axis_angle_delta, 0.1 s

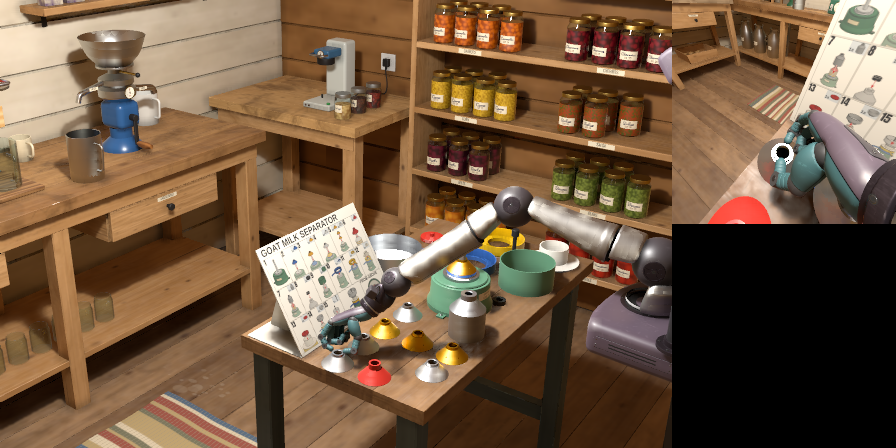R 682 402 30, -17 47 -86, 94 34 0, 14, tips 18 26 107, 18 65 107, 6 44 71, -10 40 63, -21 39 57. Base. Camera -548 1798 1178, 61 -69 -39, -75 -66 0

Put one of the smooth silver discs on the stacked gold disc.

position: -0.1 -0.9 3.9; rotation: -0.16 -0.06 -0.98 1.8; gripper: 0.0; thumb: 0.0 1.0 -0.4; index: 0.2 -1.2 -0.5; middle: 0.0 0.0 -0.2; ring: 0.0 0.0 -0.2; little: 0.0 0.0 -0.2
